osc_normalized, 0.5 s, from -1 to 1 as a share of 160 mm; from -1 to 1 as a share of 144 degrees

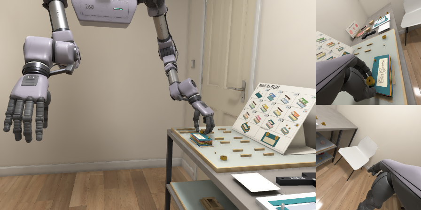R 606 -172 991, 0 0 -100, 100 0 0, 96, tips 15 -12 123, 26 105 124, 5 106 125, -16 106 122, -40 102 103. L 192 444 863, -1 -1 -100, -82 -57 1, 32, tips 15 -23 124, 23 -70 126, 5 -70 126, -11 -40 66, -27 -37 59. Base. Camera 1258 -31 1154, -96 23 -15, 23 97 3

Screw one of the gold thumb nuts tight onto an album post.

[0.000, 0.000, 0.000, 0.000, 0.000, 0.000, -1.00, 0.000, 0.000, 0.000, 0.000, 0.000, 0.000, 0.000, 0.000, 0.000, 0.000, 0.000, 0.000, 0.000, 0.000, 0.000, 0.006, 0.006, 0.003, 0.000, 0.000, 0.427, 0.33, 0.000, 0.000, 0.000, 0.000, 0.000, 0.000, 0.000, 0.000, 0.000, 0.000, 0.000, 0.000, 0.000, 0.000, 0.000, 0.000, 0.000, 0.000]
